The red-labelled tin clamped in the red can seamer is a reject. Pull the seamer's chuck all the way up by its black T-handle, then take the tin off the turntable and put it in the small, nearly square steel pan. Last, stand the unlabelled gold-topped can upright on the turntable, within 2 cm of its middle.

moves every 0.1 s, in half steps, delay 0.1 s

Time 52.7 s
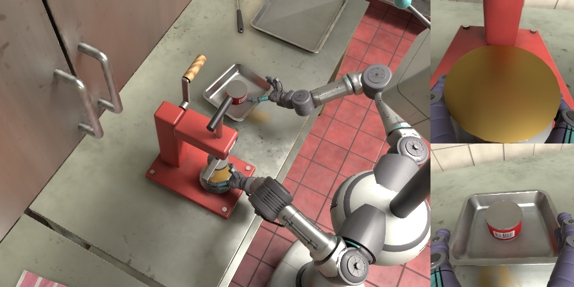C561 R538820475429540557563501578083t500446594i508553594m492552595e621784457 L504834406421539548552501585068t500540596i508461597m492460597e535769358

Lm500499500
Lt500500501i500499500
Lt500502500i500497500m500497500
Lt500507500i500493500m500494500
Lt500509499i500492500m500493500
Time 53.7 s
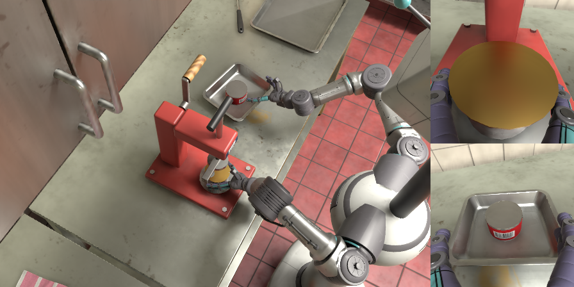C561 R538820475429540557563501578083t500446594i508553594m492552595e621784457 L506834405421539548552500586083t500550596i508451597m492451597e535768358

L567482460e515470502
L570470458
L563464462
L549470473
L532478483
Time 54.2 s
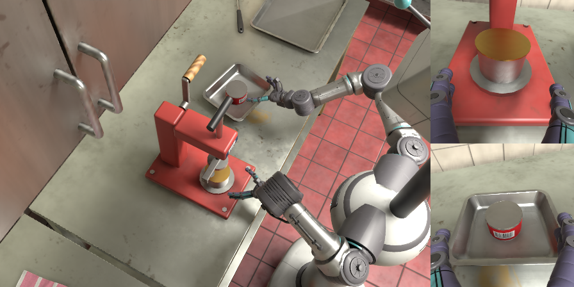C561 R538820475429540557563501578083t500446594i508553594m492552595e621784457 L523828395422539549553500585083t500550596i508451597m492451597e539761358

L516488492
L505496497
hold
hold
hold
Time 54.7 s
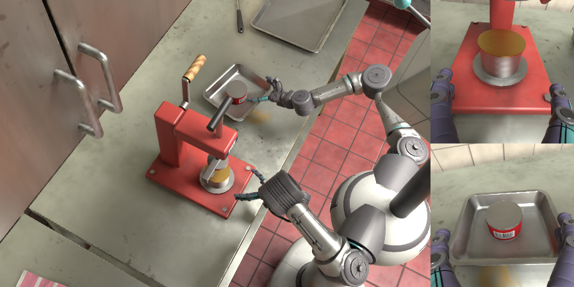C561 R538820475429540557563501578083t500446594i508553594m492552595e621784457 L526825393422539548552500585083t500550596i508451597m492451597e540759358

hold
hold
hold
hold
hold
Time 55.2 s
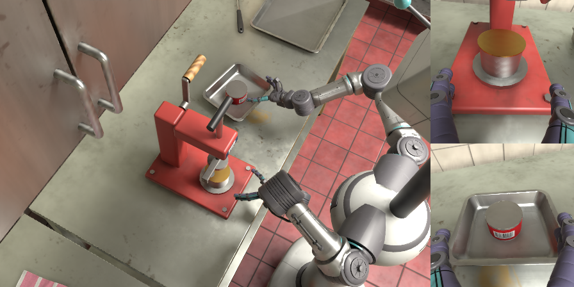C561 R538820475429540557563501578083t500446594i508553594m492552595e621784457 L526826393422539548553500585083t500550596i508451597m492451597e540759358

hold
hold
hold
hold
hold
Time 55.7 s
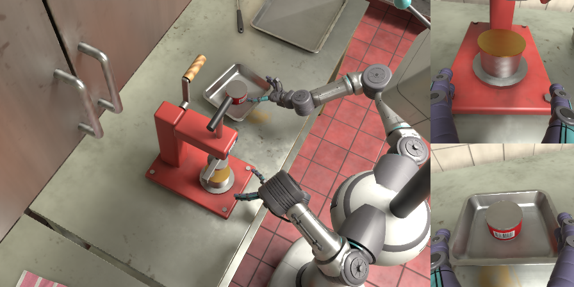C561 R538820475429540557563501578083t500446594i508553594m492552595e621784457 L526826393422539548552500585083t500550596i508451597m492451597e540759358

hold
hold
hold
hold
hold
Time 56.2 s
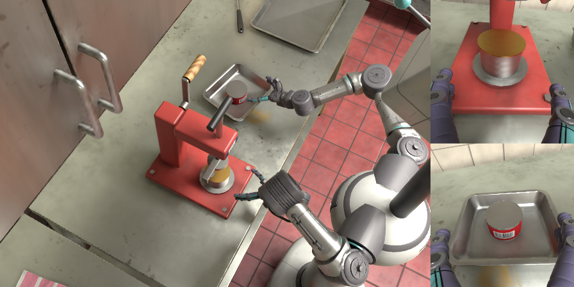C561 R538820475429540557563501578083t500446594i508553594m492552595e621784457 L526826393422539548552500585083t500550596i508451597m492451597e540759358

done
